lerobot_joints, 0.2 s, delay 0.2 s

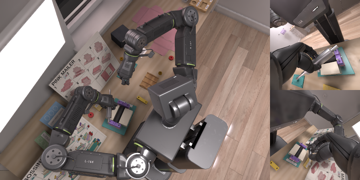R joints 132 55 -96 127 142 -65 -26, 303 -86 372, 0 -1 -100, -13 99 -1, 22, tips 13 22 105, 20 57 106, 5 57 105, -8 34 56, -18 33 50. L joints 100 33 -100 111 132 -72 -79, 349 39 187, 0 0 -100, 84 53 0, 23, tips 12 -21 104, 19 -57 105, 4 -56 105, -8 -36 47, -18 -35 43. Torso joints 679. Base. Camera 83 235 1178, 19 -33 -92, -84 -54 2
{"right_j1.pos": 131.7, "right_j2.pos": 55.2, "right_j3.pos": -95.6, "right_j4.pos": 126.9, "right_j5.pos": 141.9, "right_j6.pos": -65.2, "right_j7.pos": -26.3, "right_grip.pos": 27, "right_thumb_x.pos": 12.6, "right_thumb_y.pos": 22.0, "right_thumb_z.pos": 104.6, "right_index_x.pos": 19.5, "right_index_y.pos": 56.9, "right_index_z.pos": 105.7, "right_middle_x.pos": 4.8, "right_middle_y.pos": 56.6, "right_middle_z.pos": 105.4, "right_ring_x.pos": -8.4, "right_ring_y.pos": 33.5, "right_ring_z.pos": 55.6, "right_little_x.pos": -18.1, "right_little_y.pos": 32.7, "right_little_z.pos": 49.7, "left_j1.pos": 99.7, "left_j2.pos": 33.5, "left_j3.pos": -100.3, "left_j4.pos": 111.3, "left_j5.pos": 132.1, "left_j6.pos": -72.5, "left_j7.pos": -79.2, "left_grip.pos": 28, "left_thumb_x.pos": 12.5, "left_thumb_y.pos": -21.3, "left_thumb_z.pos": 104.2, "left_index_x.pos": 19.3, "left_index_y.pos": -56.7, "left_index_z.pos": 105.1, "left_middle_x.pos": 4.4, "left_middle_y.pos": -56.5, "left_middle_z.pos": 104.9, "left_ring_x.pos": -8.3, "left_ring_y.pos": -35.8, "left_ring_z.pos": 46.9, "left_little_x.pos": -18.3, "left_little_y.pos": -34.9, "left_little_z.pos": 42.6, "t1.pos": 679.3, "forward.pos": 0.0, "left.pos": 0.0, "turn_left.pos": 0.0}

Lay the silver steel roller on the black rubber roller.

{"right_j1.pos": 131.7, "right_j2.pos": 55.2, "right_j3.pos": -95.6, "right_j4.pos": 126.9, "right_j5.pos": 141.9, "right_j6.pos": -65.1, "right_j7.pos": -26.3, "right_grip.pos": 27, "right_thumb_x.pos": 12.8, "right_thumb_y.pos": 22.6, "right_thumb_z.pos": 104.6, "right_index_x.pos": 19.5, "right_index_y.pos": 56.4, "right_index_z.pos": 105.7, "right_middle_x.pos": 4.9, "right_middle_y.pos": 57.1, "right_middle_z.pos": 105.6, "right_ring_x.pos": -8.4, "right_ring_y.pos": 33.6, "right_ring_z.pos": 55.6, "right_little_x.pos": -17.9, "right_little_y.pos": 32.6, "right_little_z.pos": 49.5, "left_j1.pos": 97.8, "left_j2.pos": 22.4, "left_j3.pos": -106.8, "left_j4.pos": 110.4, "left_j5.pos": 130.4, "left_j6.pos": -72.5, "left_j7.pos": -92.8, "left_grip.pos": 10, "left_thumb_x.pos": 15.6, "left_thumb_y.pos": -51.4, "left_thumb_z.pos": 91.3, "left_index_x.pos": 17.8, "left_index_y.pos": -42.0, "left_index_z.pos": 100.3, "left_middle_x.pos": 4.3, "left_middle_y.pos": -40.9, "left_middle_z.pos": 97.2, "left_ring_x.pos": -8.5, "left_ring_y.pos": -35.2, "left_ring_z.pos": 46.8, "left_little_x.pos": -18.0, "left_little_y.pos": -34.9, "left_little_z.pos": 42.5, "t1.pos": 679.3, "forward.pos": -0.1, "left.pos": -0.1, "turn_left.pos": 0.0}
